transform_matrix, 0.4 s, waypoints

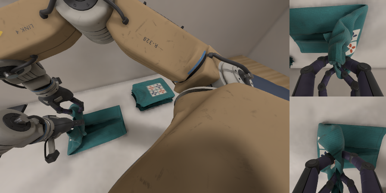R 453 -68 126, 3 -5 -100, -56 -83 3, 1, tips 0 -4 146, 0 13 145. L 398 -32 124, 38 -29 -88, 56 83 -3, 2, tips 0 5 146, 0 -14 145. Base. Head -54 49. Camera 73 -63 497, 38 -53 -76, -81 -58 0
right matrix: 0.829 -0.559 0.026 0.453 -0.558 -0.829 -0.052 -0.068 0.050 0.028 -0.998 0.126; gripper: 0.001; thumb: 0.000 -0.004 0.146; index: 0.000 0.013 0.145
left matrix: -0.734 0.563 0.379 0.398 0.484 0.826 -0.291 -0.032 -0.477 -0.030 -0.879 0.124; gripper: 0.002; thumb: 0.000 0.005 0.146; index: 0.000 -0.014 0.145
base: 0.000 0.000 0.000
head: -0.949 0.862

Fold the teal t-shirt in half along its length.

right matrix: 0.828 -0.559 0.032 0.449 -0.558 -0.829 -0.047 -0.074 0.053 0.022 -0.998 0.125; gripper: 0.000; thumb: 0.000 0.022 0.129; index: 0.000 -0.022 0.124
left matrix: -0.731 0.564 0.384 0.394 0.486 0.826 -0.287 -0.039 -0.479 -0.023 -0.878 0.124; gripper: 0.000; thumb: 0.000 -0.020 0.130; index: 0.000 0.020 0.125
